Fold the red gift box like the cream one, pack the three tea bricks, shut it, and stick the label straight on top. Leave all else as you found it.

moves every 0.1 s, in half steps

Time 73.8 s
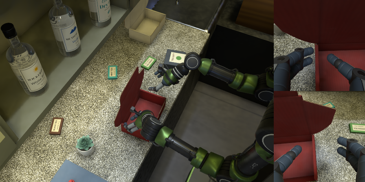C555 R522780461442574535543491590073t500454646i512545647m488544647e642744425 L491794411443577530551504586028t500524644i512480646m488479646e586744330

R532468571502512509500t500495500i500505500m500506500 L481434417510474526500t500505501i500492500m500493501
R532468574502512509500t500496500i500504500 L476432406511472530500i500494500m500494501
R532468574502512509500t500494500i500506500m500506500 L472430401511470530500t500505500i500494500m500494500
R534468572502512509500t500496500m500504500 L470430400511470530500m500496500
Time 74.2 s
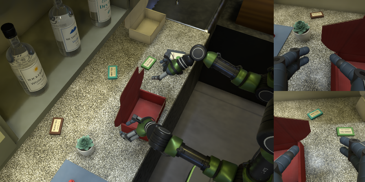C555 R528773477441570541551493586086t500448646i512551647m488551647e643744424 L486780394425563523534505594043t500531645i512471646m488471647e598744323

R532468571502512509500t500495500i500506500m500505500 L470430400511470530500t500505500i500495500m500495500
R532468571502512509500t500496500m500504500 L470432400511470530500i500496500
R531468572504512510500t500495500i500505500m500505500 L470432400513468532500t500505500i500495500m500495500
R532468574504512510500t500495500i500504500m500505500 L473436405511470530500i500496500
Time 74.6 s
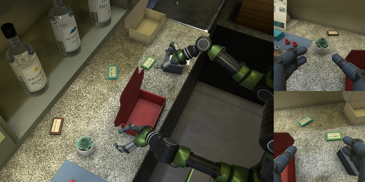C555 R534768490440566546557495582097t500443646i512557647m488556647e643744424 L480767375412546512515502599053t500536645i512466646m488466647e608743321

R532468574504512510500t500495500i500505500m500506500 L483456434508480520500
R534468572502512509500t500495500i500505500 L493478469504490510500
R532468571502512509500t500495500i500505500m500505500 L498494491
R532468571502512509500t500495500i500505500m500505500
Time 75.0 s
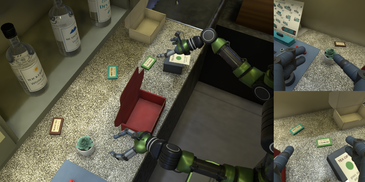C555 R539762503440561551563497577109t500436646i512562647m488562647e641744426 L478761367408538506506499600057t500538645i512463646m488464646e611742321

R531468572502512509500t500495500i500505500m500505500
R532470568502510509500
R524478546t500499500
hold
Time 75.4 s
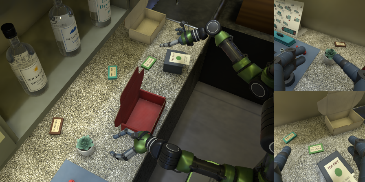C555 R544757516440558555568500574119t500431646i512567647m488567647e639744429 L478761367408538505506500600057t500538645i512463646m488464646e611742321

R504494504501502501500
hold
hold
hold
